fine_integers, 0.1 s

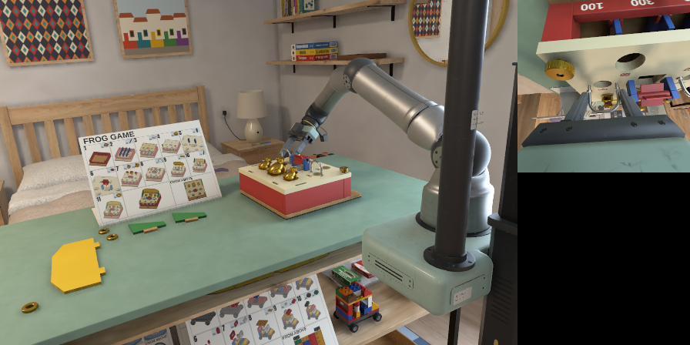R 698 52 130, -7 73 -68, -100 -8 2, 58. Base. Camera -525 755 502, 86 -41 -29, -45 -89 -7
69760,5222,13024,-18123,16799,8146,5841,0,0,0

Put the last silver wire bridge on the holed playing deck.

69679,5007,13025,-17865,17065,8114,4623,-3,23,1
